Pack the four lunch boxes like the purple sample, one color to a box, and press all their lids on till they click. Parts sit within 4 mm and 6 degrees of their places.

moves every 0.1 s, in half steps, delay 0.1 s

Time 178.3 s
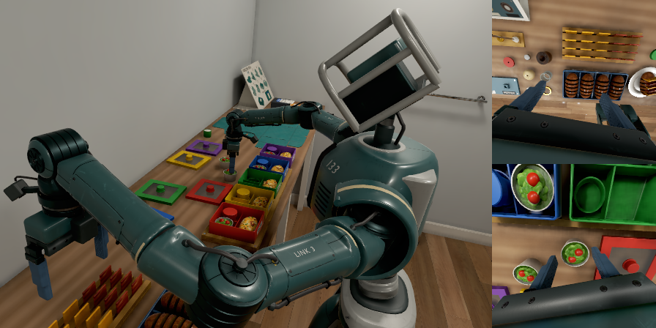C525 R496670598500600500499500400065e563598568 L435614369500600500545500589102e497584335

R500524500
R500514500
hold
hold
hold
R500500500500500500489
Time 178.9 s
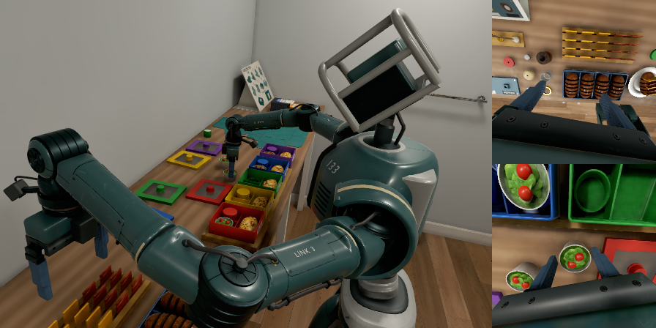C525 R496675598500600500499500400065e562600567 L435614369500600500545500589102e497584335

hold
hold
hold
R502492500
R502476498500498500496
R503454481500492500500
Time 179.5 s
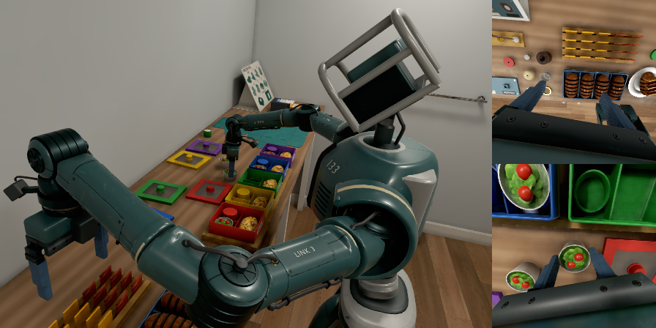C525 R496674598500600500499500400057e562600567 L435614369500600500545500589102e497584335

R505432453500482500500
R511424424500474500500
R514430403498470500500
R516444390498468498500e531476505
R516456382498468498500
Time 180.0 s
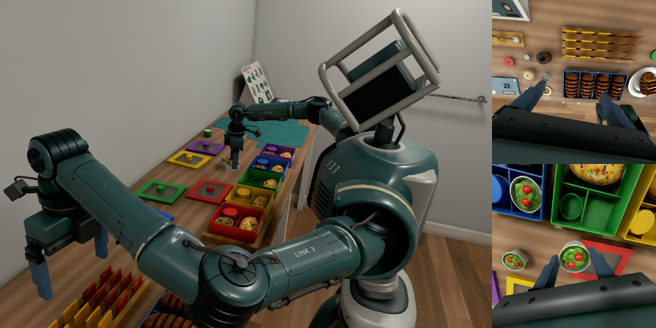C525 R498658583499600500517501401056e572593570 L435614369500600500545500589102e497584335

R518466378498468498500
R518478376498470498500
R515496386500472498500
R512510403500476500500
R510516430498482500500
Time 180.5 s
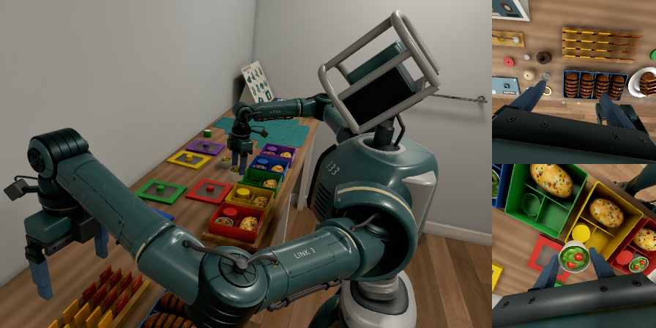C525 R502650551500600501544501410056e574590570 L435614369500600500545500589102e497585335

R508516456498488498500
R505512477
R501506492500498500500
R500502498
hold
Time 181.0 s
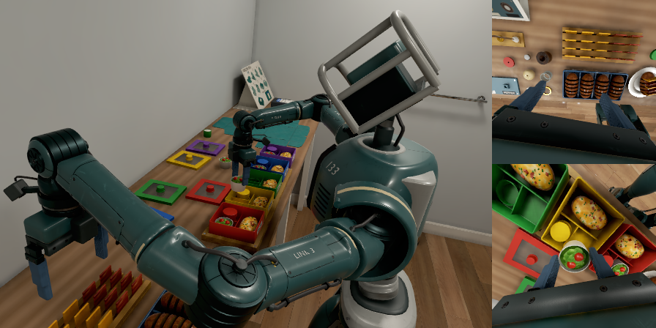C525 R504653540500600500553500415056e572591570 L435614369500600500545500589102e497585335

hold
hold
R502506488
R505514477498502500500e494498499
R503520479e494496499
R502526486500502500500
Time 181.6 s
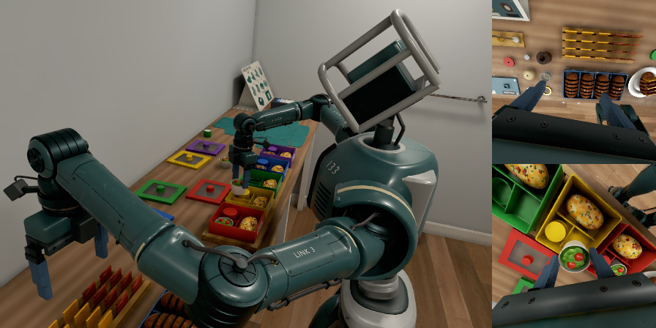C525 R504655537500600500552500415056e571591570 L435614369500600500545500589102e497585335

R501536492
R500542498
R500546500
R500546500
R500540500
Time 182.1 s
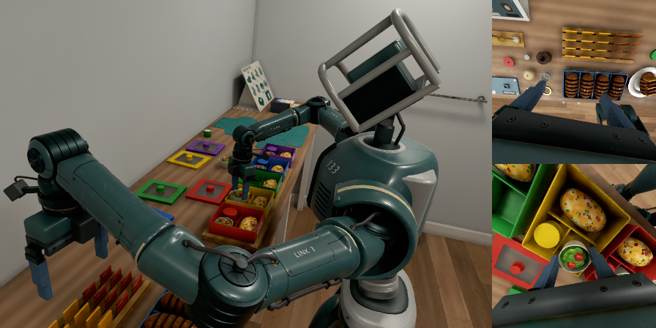C525 R504666536500600500552500414056e569593569 L435614369500600500545500590102e497585335

R500528500
R500516500
R500508500
R500504500
hold
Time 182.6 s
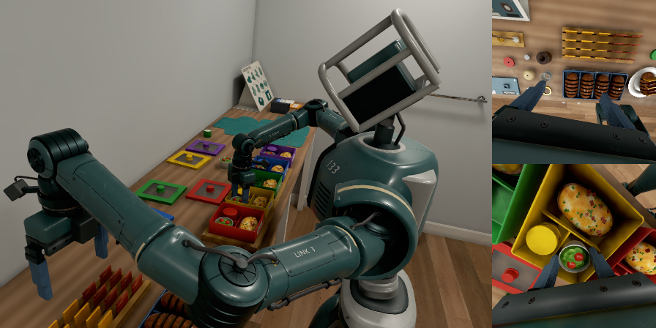C525 R504672536500600500552500414056e568596569 L435614369500600500545500589102e497584335

hold
R500500500500500500510
R500500500500500500504
hold
hold
R500494500
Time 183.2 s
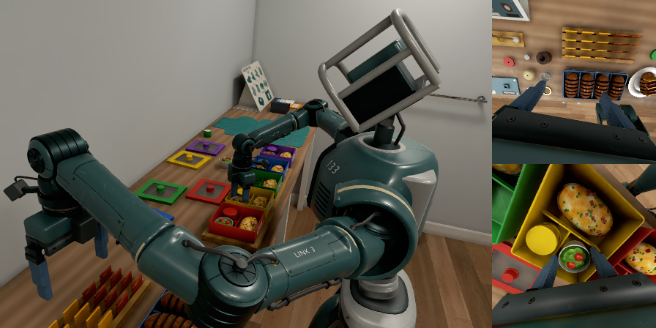C525 R504672536500600500552500414060e568596569 L435614369500600500545500589102e497585335

R500484500
R500470500
R500460500
R493452507500492500500
R479444521500478500500
